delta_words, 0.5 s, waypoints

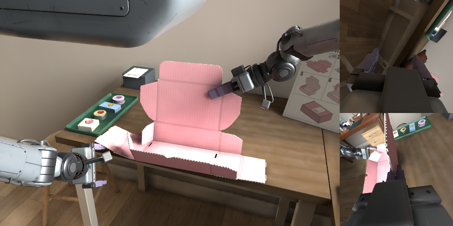R 130 385 833, -86 48 17, 30 21 93, 7. L -218 570 720, 24 59 77, -7 -78 62, 94. Base. Camera 1289, 0 48 88, 100 1 0

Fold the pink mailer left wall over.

R away 1 tipaway 0 close 6 L right 62 up 66 near 17 tipnear 3 ccw 2 tipright 1 open 1 B500500500
